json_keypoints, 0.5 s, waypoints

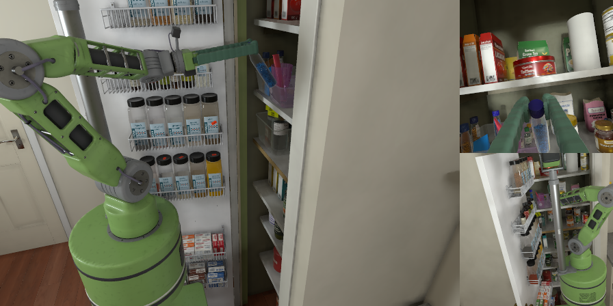R 509 128 745, 99 2 11, 2 -100 0, 25. Camera 188 -795 889, 23 85 -47, 96 -27 -3
{"arm": {"points": [389.6, 125.9, 732.2, 508.5, 150.2, 745.1, 509.2, 105.5, 744.9]}}

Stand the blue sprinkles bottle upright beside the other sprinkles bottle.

{"arm": {"points": [569.1, 157.0, 723.0, 685.2, 184.3, 739.2, 688.6, 165.1, 735.0]}}
